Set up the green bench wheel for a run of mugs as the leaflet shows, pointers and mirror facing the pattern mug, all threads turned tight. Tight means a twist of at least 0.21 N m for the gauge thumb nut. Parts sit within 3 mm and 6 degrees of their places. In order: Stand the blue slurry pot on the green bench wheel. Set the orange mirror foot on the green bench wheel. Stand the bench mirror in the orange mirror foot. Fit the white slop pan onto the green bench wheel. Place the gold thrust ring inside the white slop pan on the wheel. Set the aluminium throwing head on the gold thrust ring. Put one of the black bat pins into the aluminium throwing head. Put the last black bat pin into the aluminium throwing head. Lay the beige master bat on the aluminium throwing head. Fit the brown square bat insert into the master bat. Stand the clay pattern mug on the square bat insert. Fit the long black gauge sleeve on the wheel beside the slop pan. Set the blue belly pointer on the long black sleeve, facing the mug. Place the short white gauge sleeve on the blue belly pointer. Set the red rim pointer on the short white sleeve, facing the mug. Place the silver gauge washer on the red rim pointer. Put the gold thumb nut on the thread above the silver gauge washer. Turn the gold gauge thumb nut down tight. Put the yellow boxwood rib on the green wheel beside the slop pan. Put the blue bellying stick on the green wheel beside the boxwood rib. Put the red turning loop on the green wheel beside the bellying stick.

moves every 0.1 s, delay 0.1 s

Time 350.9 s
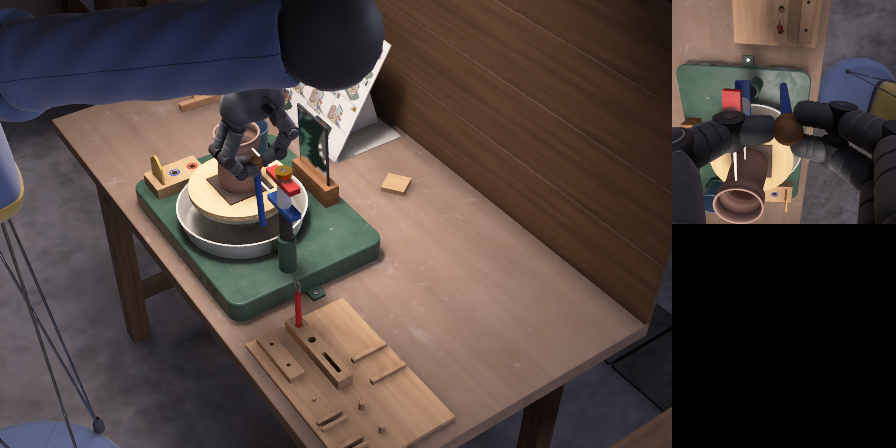C541 R461751579501600499417500445011t500483657i515517659m485516659e498630484

R463499542e509494555
R463499541e506496556
R464499541e503497556
R464499542500500501500e501497557
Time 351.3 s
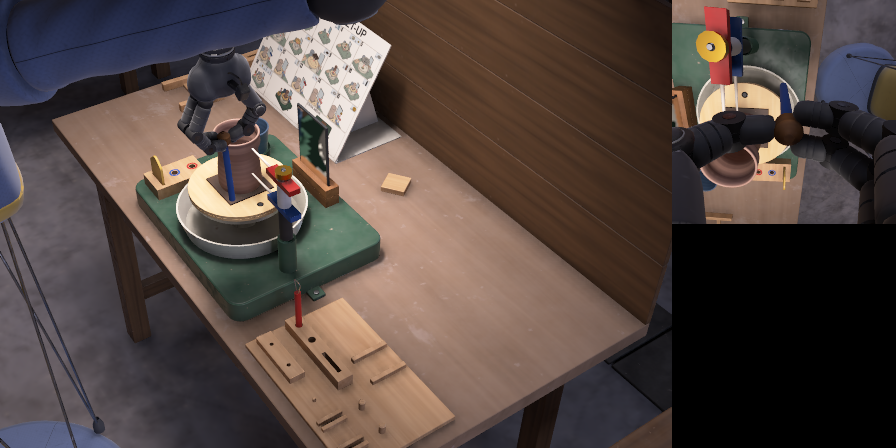C541 R446751597501600499417500445011t500483657i515517659m485516659e501626513

R464499541e499500556
R464498541e496500555
R464499540e493500554
R464499541e491501553
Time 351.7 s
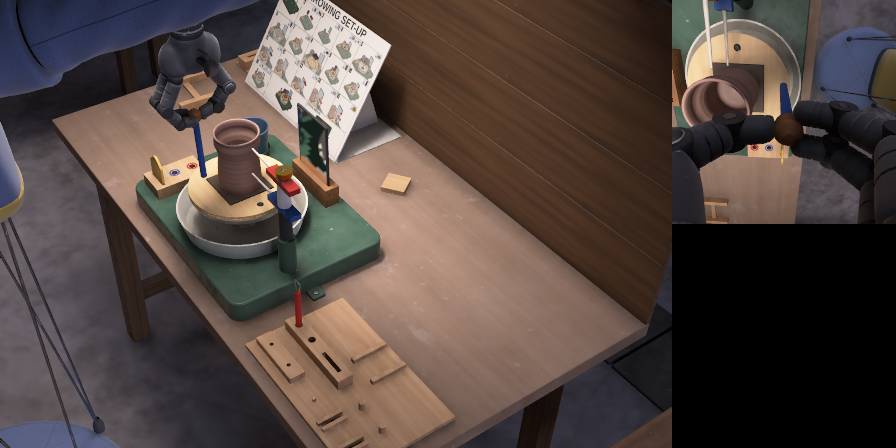C541 R431751615500600499417500445011t500483657i515517659m485516659e498625540

R464500541e489503552
R465501541e487504551
R469508541e486509549
R474517541e487516546
